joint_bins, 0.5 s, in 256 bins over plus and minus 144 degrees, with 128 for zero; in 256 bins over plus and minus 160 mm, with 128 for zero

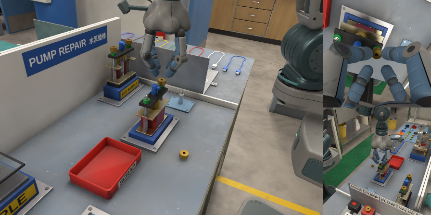R joints -15 -19 7 105 0 68 137, 505 235 170, -1 0 -100, -22 -98 0, 27, tips 0 -23 158, 23 0 157, 0 23 157, -23 0 157. Torso joints 537. Camera 186 699 408, 47 -70 -54, -80 -60 7

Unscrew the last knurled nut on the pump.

128 129 128 128 128 128 131 43 128 128 128 128 128 128 128 128 128 128 128 128 128
